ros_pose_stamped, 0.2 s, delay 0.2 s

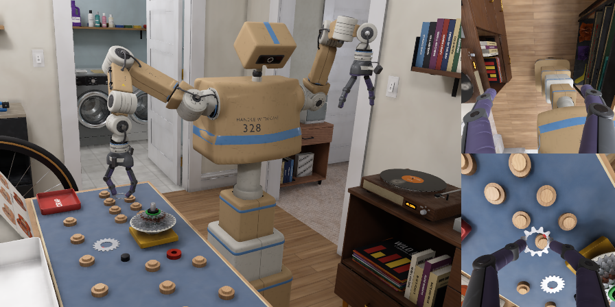R 84 -567 959, 1 0 -100, 72 70 1, 35, tips 0 -26 146, 0 25 147. L 360 193 1273, 0 0 -100, 0 -100 0, 126, tips 0 75 146, 0 -74 147. Base. Camera 1430 -945 1540, -82 49 -30, 50 87 5
right_pose: {position: {x: 0.0844, y: -0.5666, z: 0.9588}, orientation: {x: 0.390, y: 0.921, z: 0.002, w: 0.003}}
right_gripper: {position: 0.0346}
right_thumb: {thumb_x: 0.0000, thumb_y: -0.0261, thumb_z: 0.1460}
right_index: {index_x: 0.0000, index_y: 0.0251, index_z: 0.1466}
left_pose: {position: {x: 0.3602, y: 0.1928, z: 1.2734}, orientation: {x: 1.000, y: 0.000, z: 0.000, w: 0.000}}
left_gripper: {position: 0.1261}
left_thumb: {thumb_x: 0.0000, thumb_y: 0.0745, thumb_z: 0.1460}
left_index: {index_x: 0.0000, index_y: -0.0740, index_z: 0.1465}
base: {forward: 0.0000, left: 0.0000, turn_left: 0.000}

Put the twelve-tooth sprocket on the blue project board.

right_pose: {position: {x: 0.0441, y: -0.5773, z: 0.9086}, orientation: {x: 0.391, y: 0.921, z: -0.001, w: 0.000}}
right_gripper: {position: 0.0198}
right_thumb: {thumb_x: 0.0000, thumb_y: -0.0198, thumb_z: 0.1444}
right_index: {index_x: 0.0000, index_y: 0.0162, index_z: 0.1442}
left_pose: {position: {x: 0.3604, y: 0.1924, z: 1.2733}, orientation: {x: 1.000, y: 0.000, z: 0.001, w: 0.001}}
base: {forward: -0.0001, left: -0.0001, turn_left: 0.000}
